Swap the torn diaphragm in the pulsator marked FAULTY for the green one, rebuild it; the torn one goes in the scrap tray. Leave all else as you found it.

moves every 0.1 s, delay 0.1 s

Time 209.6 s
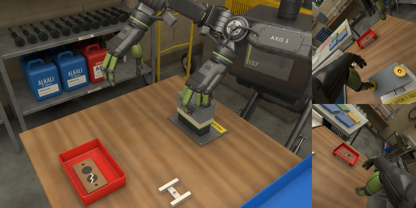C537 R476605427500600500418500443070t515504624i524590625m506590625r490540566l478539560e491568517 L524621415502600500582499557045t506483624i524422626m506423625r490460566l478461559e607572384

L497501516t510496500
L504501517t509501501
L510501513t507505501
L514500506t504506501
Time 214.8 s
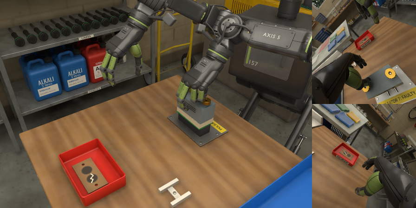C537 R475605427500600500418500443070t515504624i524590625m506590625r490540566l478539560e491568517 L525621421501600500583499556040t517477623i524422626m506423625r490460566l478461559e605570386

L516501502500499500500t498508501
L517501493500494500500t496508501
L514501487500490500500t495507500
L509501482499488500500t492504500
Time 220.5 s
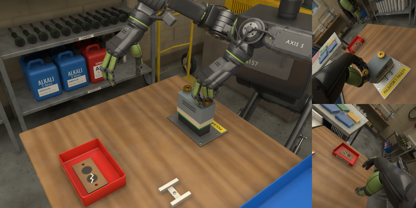C537 R475605427500600500418500443070t515504624i524590625m506590625r490540566l478539560e491568517 L534622422501600500599499516016t519469624i524439626m505439624r490457556l478458551e618579376

L500499499500522500500t496474490i497515494e507511494
L500500499501512500500
L500500499501504501500t494474489m500509496
hold
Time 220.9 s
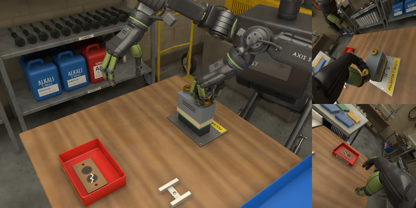C537 R475605427500600500418500443070t515504624i524590625m506590625r490540566l478539560e491568517 L534622422501600500599499489015t520469624i524439626m505439624r490457556l478458551e620582374

L500499499500500500500
Lt493474490
hold
Lt495480493i498512496m500507497
Lt498493498i499504499m500502499
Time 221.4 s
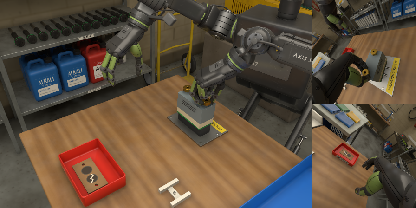C537 R475605427500600500418500443070t515504624i524590625m506590625r490540566l478539560e491568517 L534622422501600500599499489016t519470624i524438626m505439625r490457556l478458551e620582374

Lt500501500i500499500m500499500
Lt500503500i500497500m500497500
Lt499504500i500495500m500495500
Lt497507499i500491499m500492500r500502504l501502504
Lt495506499i500494499m501494500l500501503
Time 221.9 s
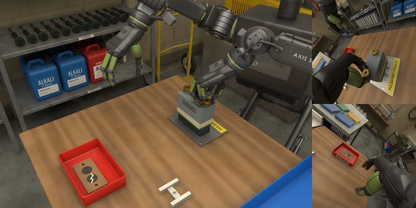C537 R475605427500600500418500443070t515504624i524590625m506590625r490540566l478539560e491568517 L534621422501600500599499489024t520474625i524434626m505435625r490457556l478458551e620582374

L501501501t496503500r500502507l501502506
L501501501500497500500t497500500r500501504l500501503
L501501501500482500500m500499501r500500504l500500503
L501501501500466499500r500500502l500500502
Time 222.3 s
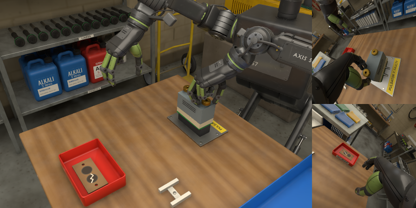C537 R475605427500600500418500443070t515504624i524590625m506590625r490540566l478539560e491568517 L534622422501600500600499494033t515478624i524429625m506430625r490459562l478461556e619580375

L501500501500459499500r500500502
L501500501499458500500r500500502e478473521
L501501501499457500500l501500501
L500501501500457500500r500501501
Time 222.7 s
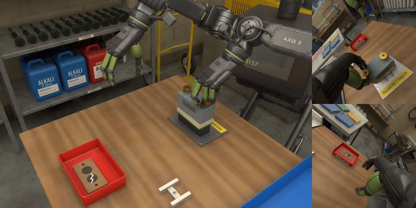C537 R475605427500600500418500443070t515504624i524590625m506590625r490540566l478539560e491568517 L534622421501600500585499553033t515477624i524429625m506429626r490459565l478461558e610569384

L500501501500457500500l500500501e471484529
L501500501500460499500
L501500501500475499500
hold
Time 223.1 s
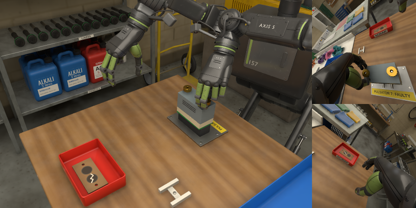C537 R475605427500600500418500443070t515504624i524590625m506590625r490540566l478539560e491568517 L534621422501600500540499592033t515477624i524429625m506429626r490460566l478461559e600565394

hold
hold
Lt500496501i500504501m500506500
hold
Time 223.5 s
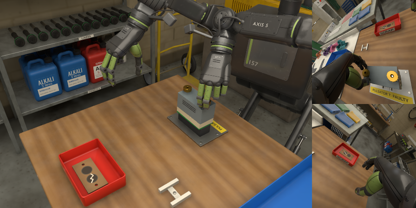C537 R475605427500600500418500443070t515504624i524590625m506590625r490540566l478539560e491568517 L534622422501600500538499593032t515477624i524430625m506430626r490460566l478461559e600565394

Lt500496500i500504500m500506499
Lt500494500i500507500m500506500
Lt500494500m500505500
Li500506500m501500500
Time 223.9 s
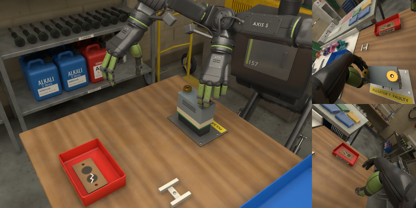C537 R475605427500600500418500443070t515504624i524590625m506590625r490540566l478539560e491568517 L534621422501600500538499593020t515472625i524436626m506437626r490460566l478461559e600565394

Lt500495499i500503499m500503499
Lt501485495i499508497m500508496r500499498l501500498
Lt502480493i498510496m499511495r500500497
Ll501500497
L501500500500501501500t502480494i498510497m500511496r500500497
L501500500500508501500r500500497l501500498
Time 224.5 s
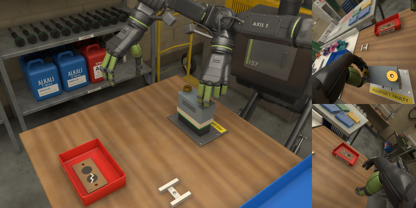C537 R475605427500600500418500443070t515504624i524590625m506590625r490540566l478539560e491568517 L534622422501600500538499592017t515470624i524438625m506438625r490460563l479461557e600565394

L501500500500517500500l500500498
L501500500500529500500r500500497l500500498
L500500500500539501500t500478492i498512496m499511495l500500498e527510475
L500500501500544501500t498475491i498513496m499512495r500499497l500499498
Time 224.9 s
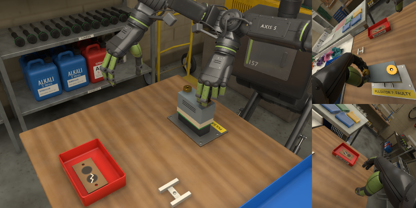C537 R475605427500600500418500443070t515504624i524590625m506590625r490540566l478539560e491568517 L534622421501600500566499575016t520470625i524438625m506439625r491460560l479460554e608568386

L500500500500544501500t496473489i498514495m499513494l500499498
L501500500501544501500t494474489m500511495
L501500500500543500500t492474489r499499499l500499499
L501500500500534500500t490474490r499499499l500499499e513517489
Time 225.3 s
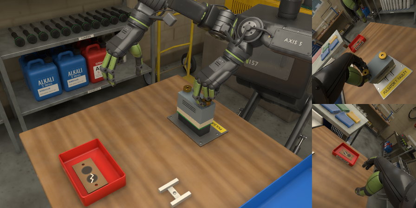C537 R475605427500600500418500443070t515504624i524590625m506590625r490540566l478539560e491568517 L534622422501600500598499519013t524468624i524438626m505441625r491459557l479459552e618578376

L501500500500524501500t488475490
L501500500500513501500t486476490r500499499
hold
Lt483476490r500499499
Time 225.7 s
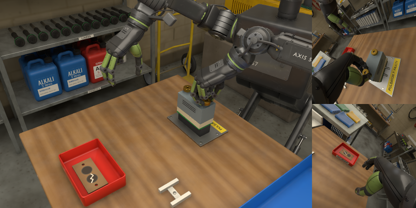C537 R475605427500600500418500443070t515504624i524590625m506590625r490540566l478539560e491568517 L534622422501600500599499489011t526467624i524439625m504442624r490458556l478458551e620581375

hold
hold
L500499499t492488496i499507498m501505498
Lt501500500i500501500m500501500
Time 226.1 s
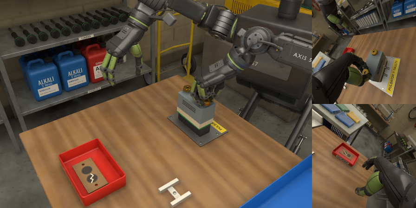C537 R475605427500600500418500443070t515504624i524590625m506590625r490540566l478539560e491568517 L534622422501600500599499490012t526467624i524439625m504441625r490457556l478458551e620581375

Lt500502500i500498500m500498500
L501499500t499504500i500496500m500495500
L501499500t495510500i500490499m500488500r500501502l500501501
L501499500t490524500i499477499m501475500r500503503l501502503
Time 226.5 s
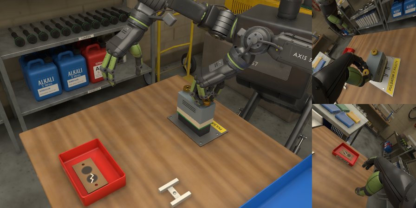C537 R475605427500600500418500443070t515504624i524590625m506590625r490540566l478539560e491568517 L533621422501600500599499489022t526472624i525434626m504436625r490458556l478459551e620581375

L501499500t489530499i499476499m501474500r500502506l501502505
L501498501t493519500i499483500r500501504l500501503
L501492501t497507500i500494500m501493500r500500503l500500502
L502484500t499499500r500500502l500500502
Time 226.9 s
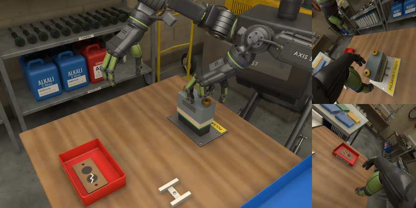C537 R475605427500600500418500443070t515504624i524590625m506590625r490540566l478539560e491568517 L534619422501600500599499489072t516498624i524410625m505411625r490460562l478461556e620580375

L505475497500497500500t499498500r500500502
L510470492500494500500r500500502
L519472485500489500500r500500502l500500502
L528480478500485500500r500500502e530486498
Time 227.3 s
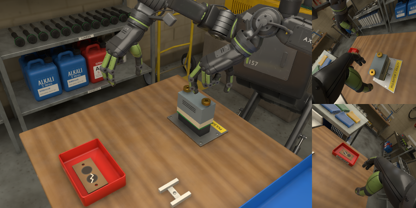C537 R475605427500600500418500443070t515504624i524590625m506590625r490540566l478539560e491568517 L538607418501600500600499498070t515496624i524411625m506411625r490460564l478461558e625575375

L533487474500483500500r500500502e536490497
L534492473500482500500l501500501e536495497
L534496473500482500500e536499497
L534498472500483500500e535501498
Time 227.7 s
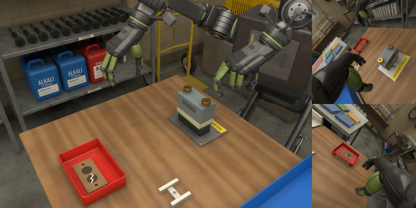C537 R475605427500600500418500443070t515504624i524590625m506590625r490540566l478539560e491568517 L552603406500600500597500525070t515496624i524411625m506411625r490460566l479461559e641572374

L534501472500483499500e535503499
L533503473500483499500
L529503477500485499500
L525503480499488500500
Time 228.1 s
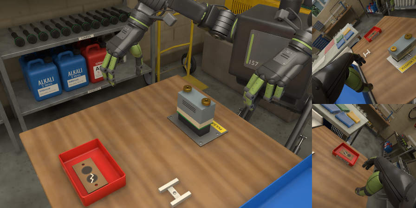C537 R476605427500600500418500443070t515504624i524590625m506590625r490540566l478539560e491568517 L566604394500600501588500548070t515496624i524411625m506411625r490460566l479461559e655575374

L518503486499491500500
L512502492500494499500
L505501496
hold
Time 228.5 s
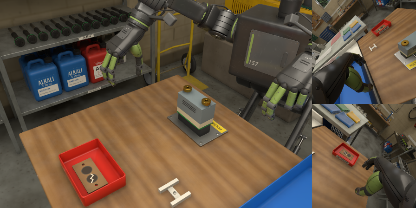C537 R476605427500600500418500443070t515504624i524590625m506590625r490540566l478539560e491568517 L572604390500600500582500557070t515496624i524411625m506411625r490460566l479461559e660576374

L500501500
hold
hold
hold
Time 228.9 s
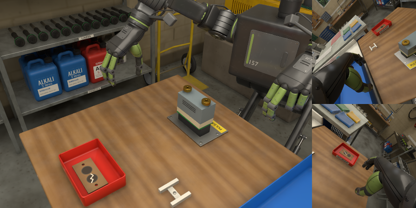C537 R476605427500600500418500443070t515504624i524590625m506590625r490540566l478539560e491568517 L571604389500600500582500557070t515496624i524411625m506411625r490460566l479461559e660576374

hold
hold
hold
hold
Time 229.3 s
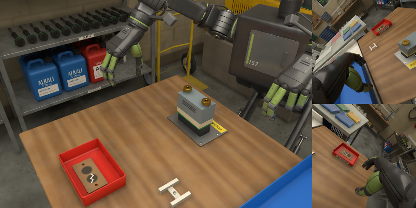C537 R476605427500600500418500443070t515504624i524590625m506590625r490540566l478539560e491568517 L571604389500600500583500556070t515496624i524411625m506411625r490460566l479461559e660576374

hold
hold
hold
hold
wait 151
done
